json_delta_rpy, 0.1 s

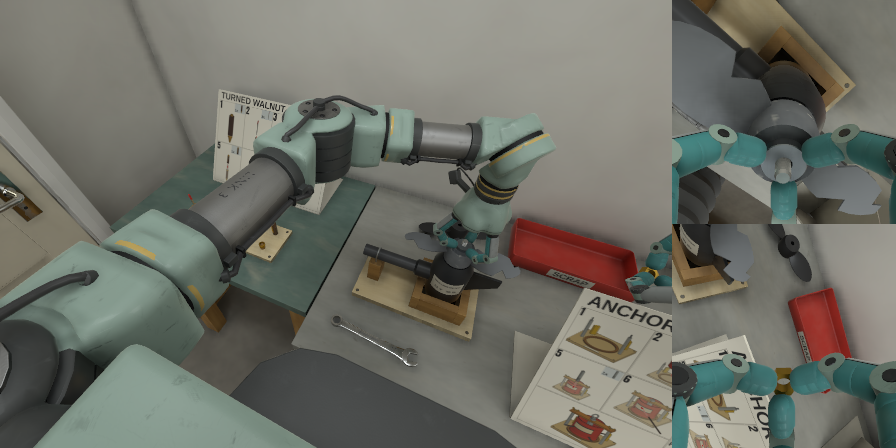R 481 -261 343, 57 24 -78, 64 -73 24, 11, tips 0 -14 132, 12 6 133, -12 5 132. L 538 -44 213, 0 0 -100, 96 -28 0, 25, tips 0 22 132, 19 -11 132, -15 -9 132. Base. Head 25 48. Camera 98 31 697, 60 28 -75, 42 -91 0

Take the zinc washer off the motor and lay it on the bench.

{"right": {"grip": 0.00}, "left": {"position": {"x": -0.4, "y": 0.3, "z": 5.9}, "grip": 0.06}}
